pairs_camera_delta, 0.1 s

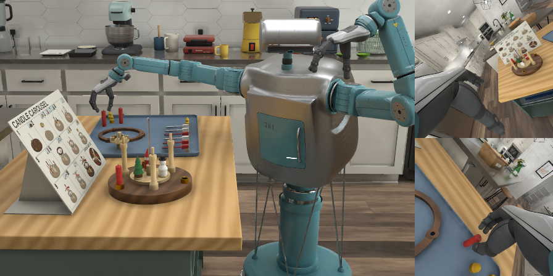R -450 -127 2244, 0 96 29, -97 7 -23, 33, tips 15 23 124, 24 71 125, 7 71 125. L 336 -183 1419, -24 95 19, 89 13 44, 96, tips 15 12 123, 21 -106 124, 4 -106 125. Base. Camera 626, 0 -96 -30

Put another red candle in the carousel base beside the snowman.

R: position x=+1 y=+16 z=+5 grip=-1 thumb thumb_x=+0 thumb_y=+0 thumb_z=+0 index index_x=+0 index_y=-1 index_z=+0 | L: position x=+0 y=+0 z=+0
